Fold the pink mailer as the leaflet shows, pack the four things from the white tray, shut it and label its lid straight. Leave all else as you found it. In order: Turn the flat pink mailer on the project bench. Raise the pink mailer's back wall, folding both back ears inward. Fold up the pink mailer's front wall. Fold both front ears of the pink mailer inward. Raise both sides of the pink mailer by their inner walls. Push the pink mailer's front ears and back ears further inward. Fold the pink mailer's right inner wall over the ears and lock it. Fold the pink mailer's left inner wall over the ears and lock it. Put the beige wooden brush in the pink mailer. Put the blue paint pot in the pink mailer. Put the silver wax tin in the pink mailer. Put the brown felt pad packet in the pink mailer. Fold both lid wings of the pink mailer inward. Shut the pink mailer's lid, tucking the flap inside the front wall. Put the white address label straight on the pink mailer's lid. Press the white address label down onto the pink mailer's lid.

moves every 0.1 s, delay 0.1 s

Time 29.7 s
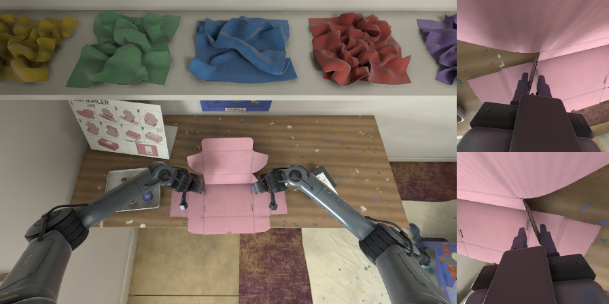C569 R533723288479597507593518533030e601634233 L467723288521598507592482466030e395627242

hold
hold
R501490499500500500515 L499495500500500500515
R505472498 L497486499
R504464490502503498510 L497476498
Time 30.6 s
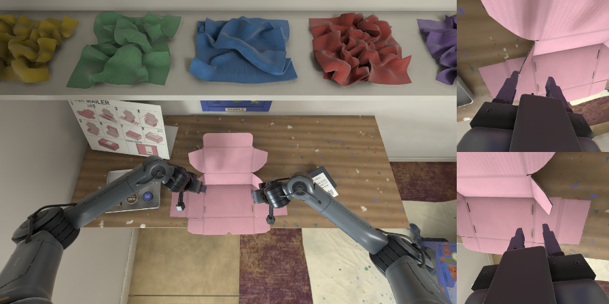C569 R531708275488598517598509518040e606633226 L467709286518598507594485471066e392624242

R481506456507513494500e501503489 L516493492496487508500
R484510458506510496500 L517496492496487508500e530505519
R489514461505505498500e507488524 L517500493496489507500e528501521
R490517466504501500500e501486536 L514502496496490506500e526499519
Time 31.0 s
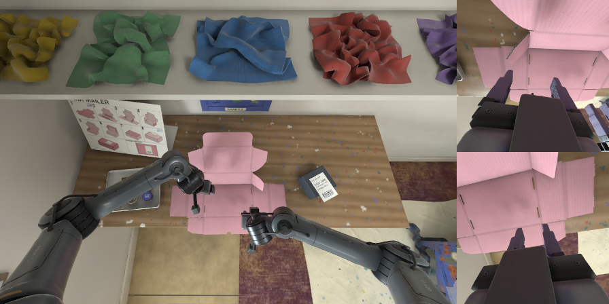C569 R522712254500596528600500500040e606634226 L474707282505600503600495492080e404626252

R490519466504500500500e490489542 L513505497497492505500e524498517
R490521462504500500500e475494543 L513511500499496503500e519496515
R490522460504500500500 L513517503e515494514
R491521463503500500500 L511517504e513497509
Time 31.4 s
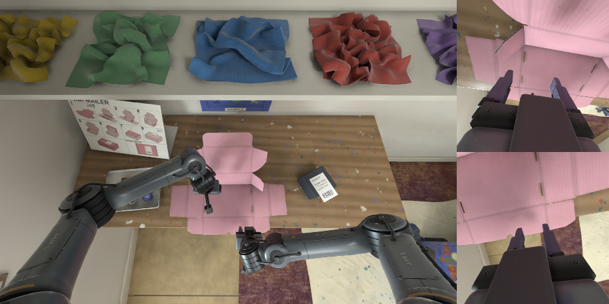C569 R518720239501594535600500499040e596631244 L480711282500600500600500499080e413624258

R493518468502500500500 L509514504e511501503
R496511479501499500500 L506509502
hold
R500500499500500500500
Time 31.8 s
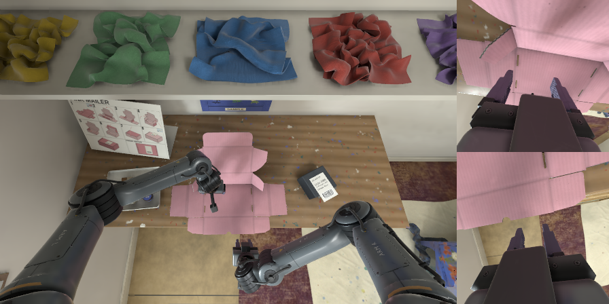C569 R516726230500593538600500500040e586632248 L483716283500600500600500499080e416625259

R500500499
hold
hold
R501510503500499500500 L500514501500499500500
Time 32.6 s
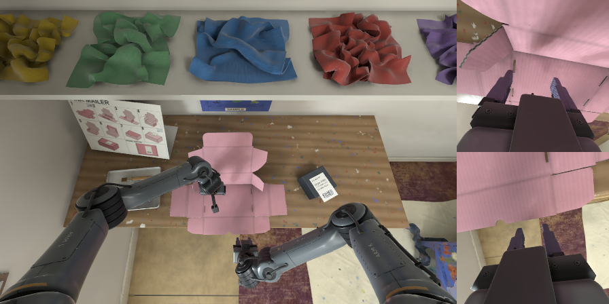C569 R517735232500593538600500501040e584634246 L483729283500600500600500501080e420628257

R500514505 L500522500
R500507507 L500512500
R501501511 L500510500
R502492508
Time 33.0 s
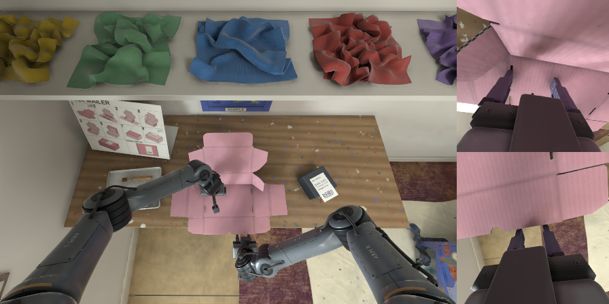C569 R516739236500593538600500501040e584635245 L483733283500600500600500501080e422629256

R501484504
R501478504
R501475507
R501474511
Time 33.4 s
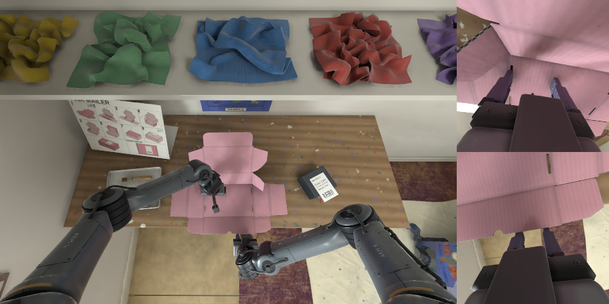C569 R516731237500593537600500501040e589633246 L483732283500600500600500501080e422629256

R501476514
R500479518
R500482520
R500487522
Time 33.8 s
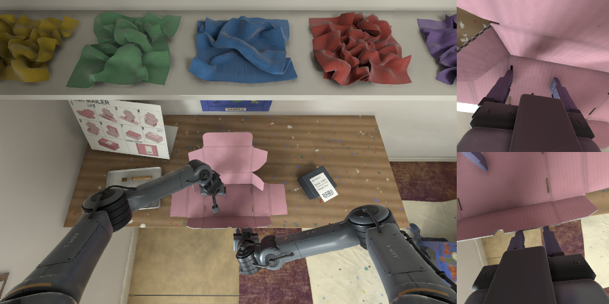C569 R516722244500593537600500501040e595631245 L483732283500600500600500501080e422629256

R500491523e508498497
R501495525
R501498526
R501501525
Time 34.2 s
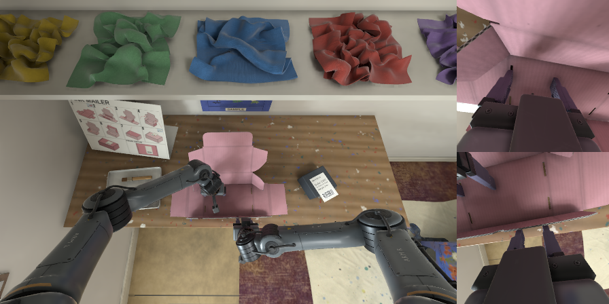C569 R516719253500593537600500502040e598630243 L483732283500600500600500501080e422629256

R501504525
R501509523
R501512521
R501515519
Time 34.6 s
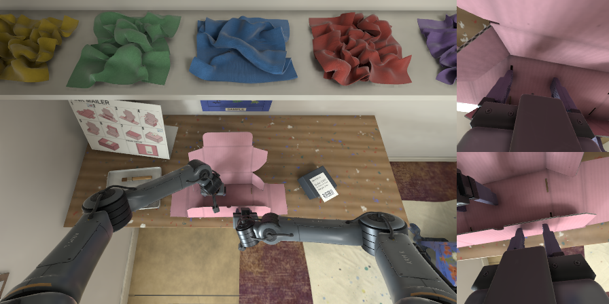C569 R516722263500593537600500501040e598631241 L483732283500600500600500501080e422629256

R501516516e491501507
R501513512
R501510509
R501498498
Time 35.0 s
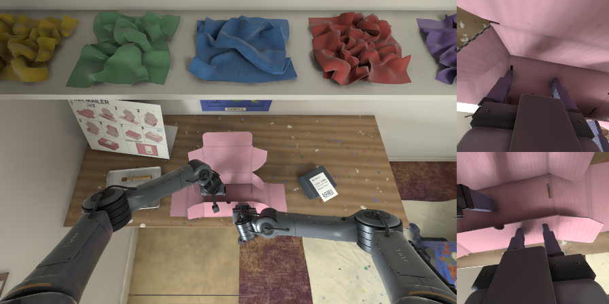C569 R516725266499593538600500502040e596631243 L483732283500600500600500501080e421629256

R501486487
R501483475
R502487466
R501494462
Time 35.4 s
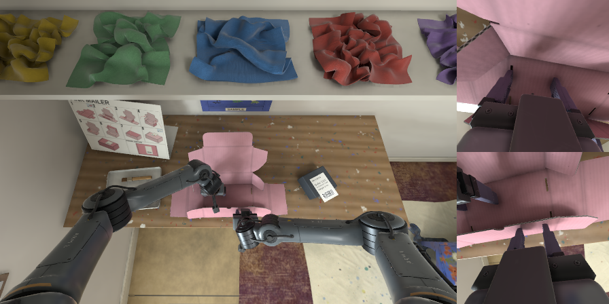C569 R516719256499593538600500501040e599631242 L483732283500600500600500501080e421629256

R501500465
R501501478
hold
hold
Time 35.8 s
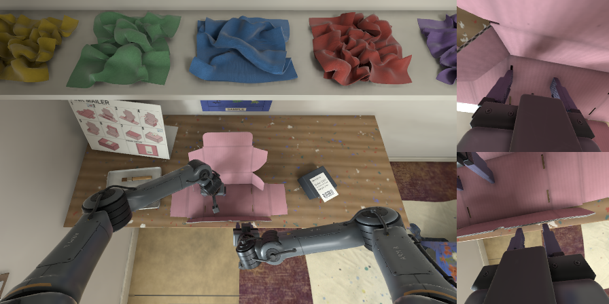C569 R516719247500593538600500501040e597630244 L483732283500600500600500501080e422629256

hold
hold
hold
R502500499
R503500499
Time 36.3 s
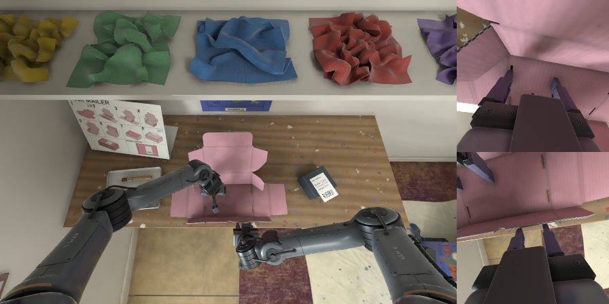C569 R516719247500593538600500501040e597630244 L483732283500600500600500501080e422629256

hold
hold
hold
R503487501500500500505 L500493501507500500500e488496500
R506475501500502501500 L499474502514499500480
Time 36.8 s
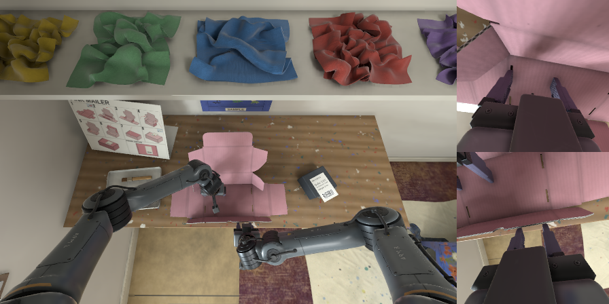C569 R517718247500593538600500501040e598629244 L483732283500600501600500502080e420629256

R508480501499513504500 L497459500519495498500
R510492502498525508500 L493458495522489496500
R512499501497529509500 L490467488521480492500e458490485
R513500502498527509500 L490475486518474488500e464483493
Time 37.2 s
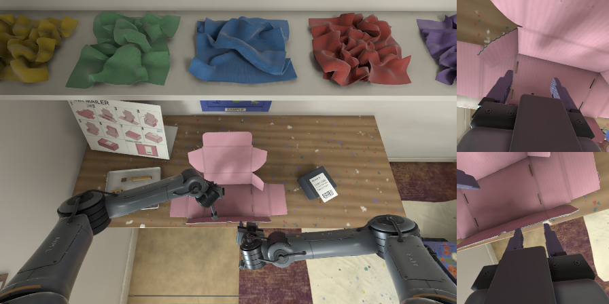C569 R521711248501594535597508476045e606630234 L481716282502595530599494514067e402625251

R514500503499527509500 L487479483514470485500e469480499
R516499504498530510500 L484479479509467482500e474479501
R517499503497532510500e514502464 L483483473503464480485e474489488
R516499502498533510500e511501463 L482490469496463481500e473506461
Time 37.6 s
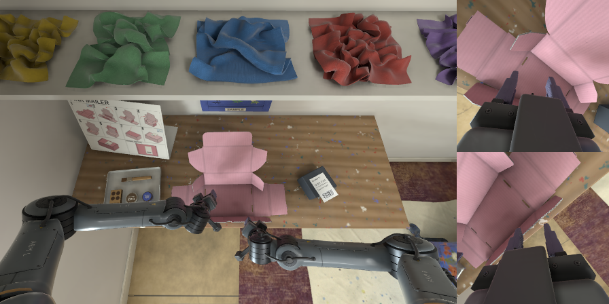C569 R527711248502595531575519436045e612631221 L475707274504588548578467554053e390619248

R515499504499531510500e507502461 L483499468492466484500e475517440
R513500501498525508500e504502463 L484505470490470488500
R512500503498522507500 L486508473490473490500
R512499505499524508500 L486509476490474492500
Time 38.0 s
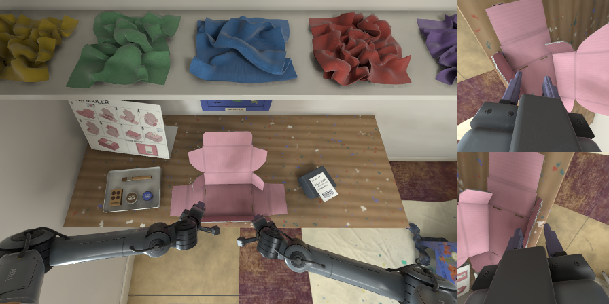C569 R534710250502596527538524411045e614632203 L468707260502593537534464587045e382626221

R513499503499528509500 L485510473489473493500
R512500502499523507500 L488508478491479496500
R507500501499511503500 L493504490496490499500
R502500503500503501500 L498501500499498500500
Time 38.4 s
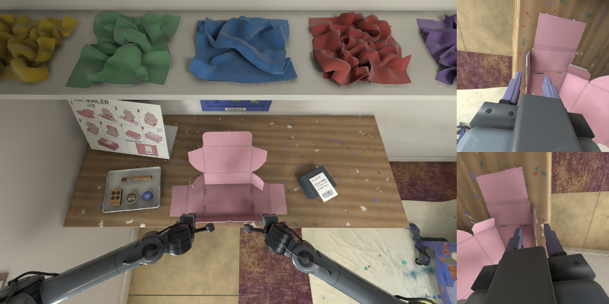C569 R539710250500597524502524403045e611633188 L462710250500597524499476597045e383630202

hold
hold
R500500500
hold
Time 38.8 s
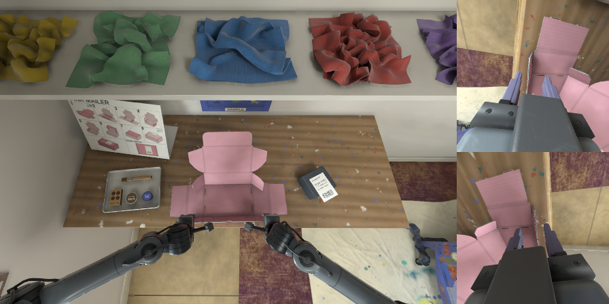C569 R539710251500597524501524403045e611633188 L462710250500597524499476597045e384630201

L500500500
hold
R499500500
hold
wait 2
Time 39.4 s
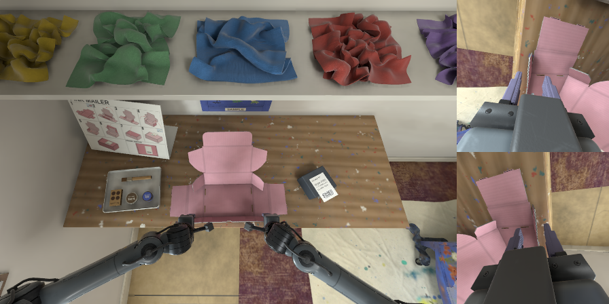C569 R539710251500597524501524403045e611633188 L462710250500597524499476597045e384630201

R499506498503503501495 L502505498503496499495
R499511497506507502480e513494523 L502511496506492498480e491491536
R503515500507507502500e506498516 L498515499507492498500e497495527
R501519501505505502500e497503506 L498519500505495498500e505504508
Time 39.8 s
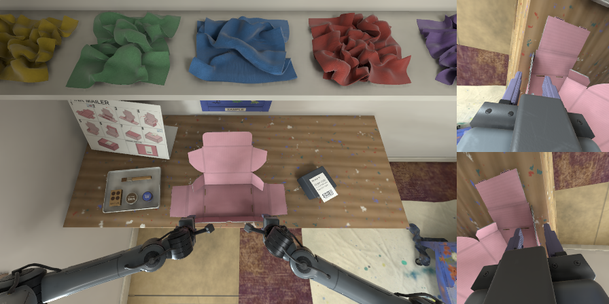C569 R538713250499595530494530405044e614632194 L462713249499595530491470595045e382628209

R500520503 L500520502502497499500e509508495
R500517506501501500475 L501517506501499500466e510509488
R500511504500500500500 L500511504e507507490
hold
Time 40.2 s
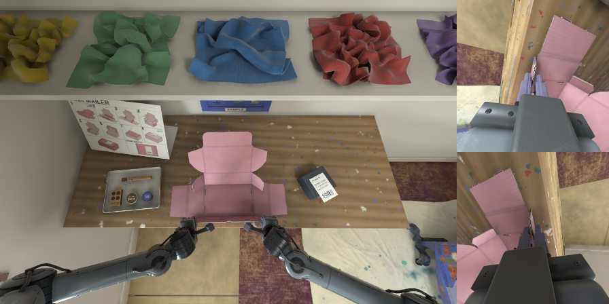C569 R539721252500594533491533406002e611634195 L462721251499594533488467594002e385631208

hold
hold
R500501502500494498500 L499501502500506502500e501501497
R500500504500486495500 L499500505499513505500e502502494
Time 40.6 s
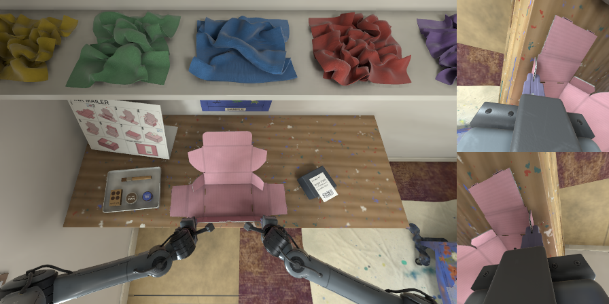C569 R539721252500594533494533406002e612633196 L462721251499594533491467594001e385632207

R499499508500477492500 L500499508499523508500e501501497
R498498510500469489500 L501498511500532511500
R496498511500464488500 L503498512500536513500
R494498511500462487500e503497527 L505498511500537513500
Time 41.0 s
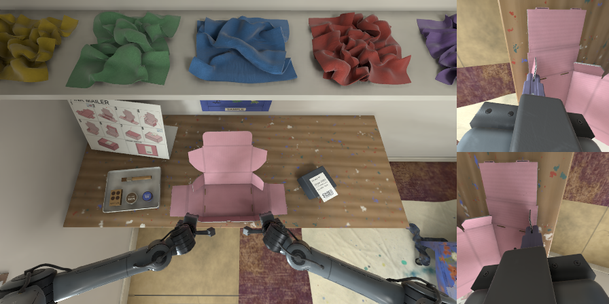C569 R538720256500595533538530413002e614632204 L463720255500594533536469588001e385631210

R492498510500462487500e501497529 L507498510500537513500
R491498509501462487500 L508498509500537513500
R489499507501462487500 L510499508500537514500
R488500506500463487500 L511499507500537514500e508499527
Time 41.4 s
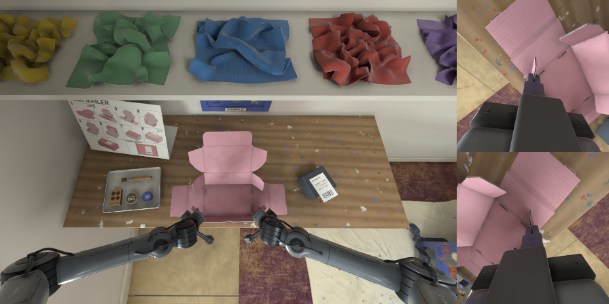C569 R534718261499594533584518449002e614631215 L466718259500595533582482554001e386630220

R488500504500463487500 L512500505500537513500e509498528
R487501502501463487500 L512500503500537513500e510498528
R487501500501463487500 L513501501500537513500
R487502499500463487500 L513502500500537513500
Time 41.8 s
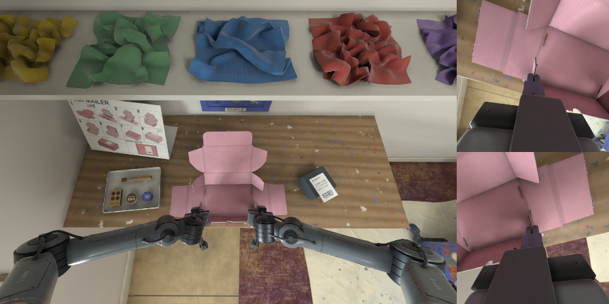C569 R529718262500594533600500502002e610630226 L472718261500595532600500501001e390629230

R487503497500462487500e489496529 L513502498500537513500
R488503495500463488500 L512503496501536513500
R491503494500468489500 L510503495501532511500
R494503495500476492500 L507503496500523508500
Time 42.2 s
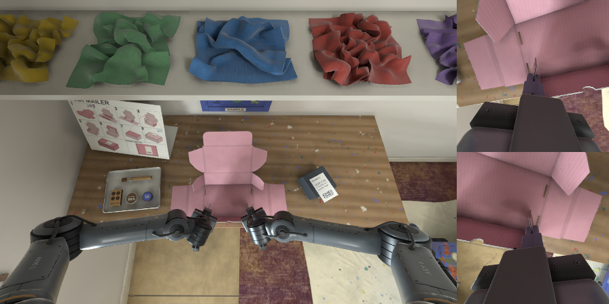C569 R524718260499594533584483552002e606629237 L477718260500594533585517451001e396629240

R500502499500497499500 L500502499500503502500
R507501503500520507500 L494500503500480494500e493501491
R511500504500532511500 L489500504500467489500
R512500503500536512500e511502478 L487500504500464488500
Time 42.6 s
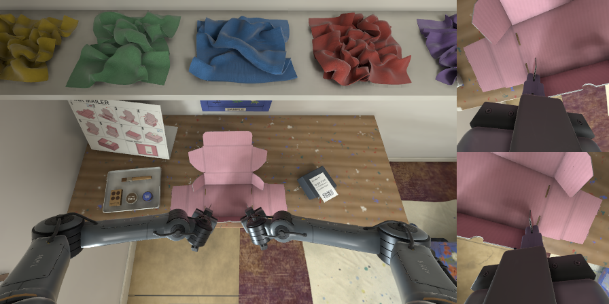C569 R526718261499594533593489535002e608630232 L475718260500595533594511469001e394629237

R513501501500536512500e510502478 L487501501500464488500
R513501500499536512500e509502477 L487501500500464488500
R509502499499526509500e506502483 L491501499500474492500
Re502501492 L496501499
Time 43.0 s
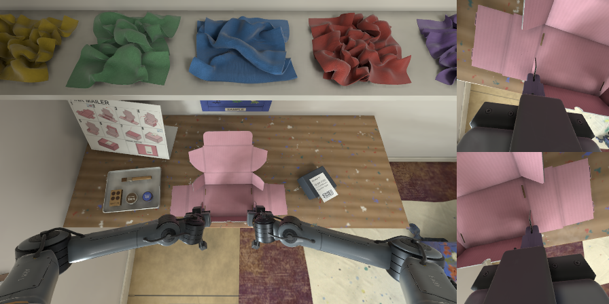C569 R531718262500594533599505487002e611630224 L470718261500594533598494517001e389629228

R501502499500502501500 L499501499
hold
hold
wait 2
R500501499500500500528 L499501499500500500528
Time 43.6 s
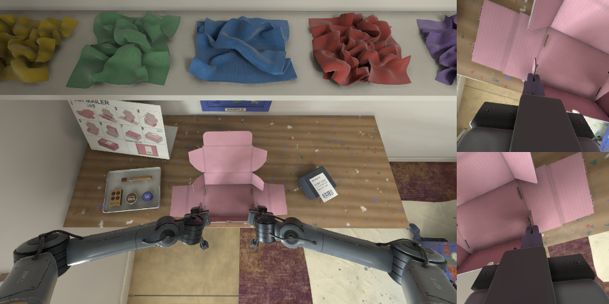C569 R531718262499594533599506485002e612630224 L470718261500594533598494518001e389629228

hold
hold
hold
hold
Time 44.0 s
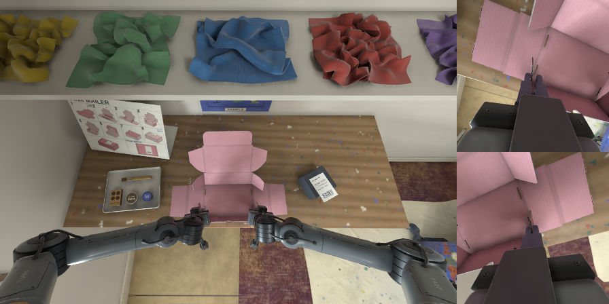C569 R531718262500594533599506485002e612630224 L470718261500594533598494518018e389629228

hold
hold
hold
R500495499501499502520 L500495499500500499520
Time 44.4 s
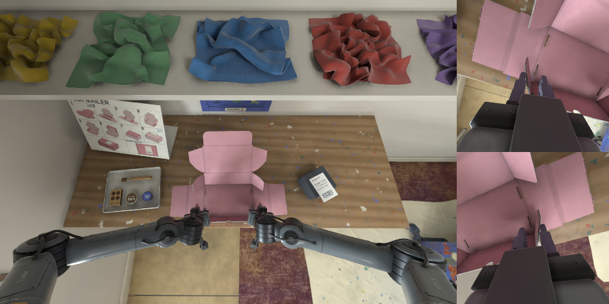C569 R531718262499594533599506485030e612630224 L470718261500594533598494518029e389629228

R501478496506499506500 L499479495500500494500
R507467496508499510526 L495468494499501489540
R517476504504495510500e533467501 L485476502494504489500
R524487512500492509500e531467495 L476488509490507490500
